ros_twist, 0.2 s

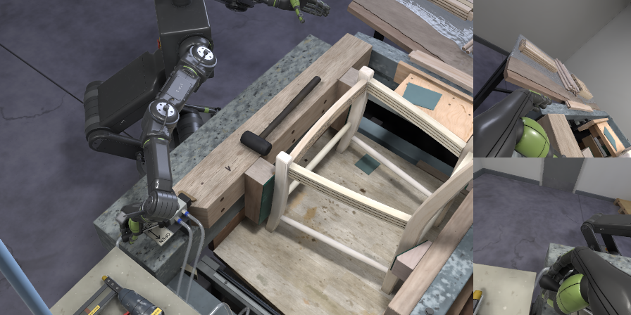R -234 -756 138, -27 -29 -92, -43 89 -15, 13, tips 15 33 124, 21 64 125, 5 59 125, -12 56 121, -28 60 109. L 473 -29 194, 44 -89 -14, -88 -46 10, 96, tips 15 12 123, 21 -106 124, 4 -106 125, -13 -107 122, -28 -104 102. Camera -58 -1615 1637, 9 58 -81, 98 -17 -2

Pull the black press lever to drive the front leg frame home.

right_twist: {linear: {x: 0.008, y: -0.030, z: 0.001}, angular: {x: 0.02, y: 0.03, z: 0.39}}
right_gripper: {position: 0.000}
right_thumb: {thumb_x: 0.000, thumb_y: 0.000, thumb_z: 0.000}
right_index: {index_x: 0.000, index_y: 0.000, index_z: 0.000}
right_middle: {middle_x: 0.000, middle_y: 0.000, middle_z: 0.000}
right_ring: {ring_x: 0.000, ring_y: 0.000, ring_z: 0.000}
right_little: {little_x: 0.000, little_y: 0.000, little_z: 0.000}
left_twist: {linear: {x: -0.001, y: 0.002, z: 0.000}, angular: {x: 0.00, y: 0.00, z: 0.00}}
left_gripper: {position: 0.096}
left_thumb: {thumb_x: 0.000, thumb_y: 0.000, thumb_z: 0.000}
left_index: {index_x: 0.000, index_y: 0.000, index_z: 0.000}
left_middle: {middle_x: 0.000, middle_y: 0.000, middle_z: 0.000}
left_ring: {ring_x: 0.000, ring_y: 0.000, ring_z: 0.000}
left_little: {little_x: 0.000, little_y: 0.000, little_z: 0.000}
